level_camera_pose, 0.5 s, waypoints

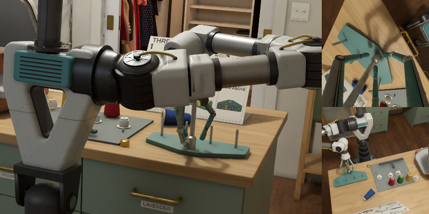R 116 465 1473, 17 93 34, -98 19 -2, 45, tips 0 -29 199, 25 14 199, -25 15 199. Base. Camera 1414, 1 25 97, 100 -6 0
R529616618517593534402519498045t500500500i500500500m500500500 B500500500

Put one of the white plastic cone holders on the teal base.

R527576620516592535403521491047t500499500i501501500m498501500
